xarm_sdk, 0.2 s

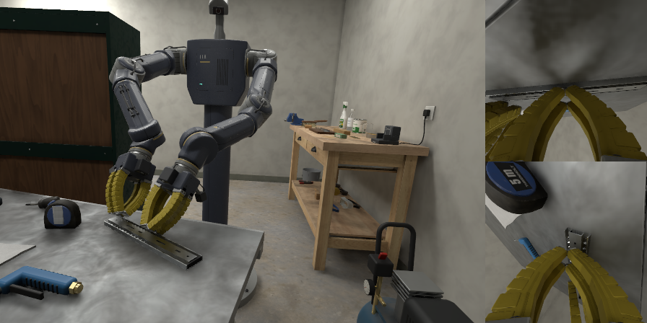R 844 -39 35, 65 1 -76, -65 53 -55, 0. L 877 63 23, 58 -29 -76, 44 90 0, 0. Camera 1414 346 321, -97 -14 -21, -15 99 5
right.set_servo_cartesian([843.9, -38.9, 35.5, -144.3, 20.2, -115.1])
right.set_gripper_position(0)
left.set_servo_cartesian([877.0, 63.1, 22.9, -179.8, 40.1, 154.1])
left.set_gripper_position(0)

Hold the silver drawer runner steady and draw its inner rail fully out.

right.set_servo_cartesian([847.2, -37.4, 32.5, -145.7, 21.4, -115.6])
left.set_servo_cartesian([878.5, 62.2, 13.9, -179.9, 40.1, 154.2])
left.set_gripper_position(1)
